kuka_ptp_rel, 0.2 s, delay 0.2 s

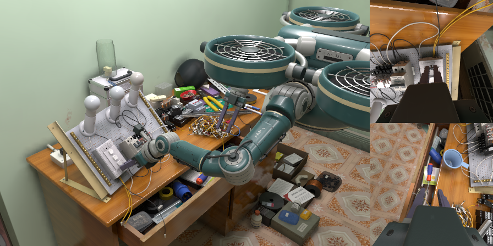R joints 48 13 -55 102 -120 86 147, 315 69 211, 4 52 -85, 98 16 14, 32. L joints -4 64 2 91 -129 41 17, 428 471 203, 74 15 -66, -19 98 0, 10. Torso joints 495. Camera -317 1025 909, 56 -65 -51, -75 -66 0

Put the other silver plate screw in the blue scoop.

L: PTP_REL {A1 -0.30, A2 0.06, A3 0.25, A4 0.28, A5 -0.10, A6 0.09, A7 0.20}
L: GRIP(5.0)
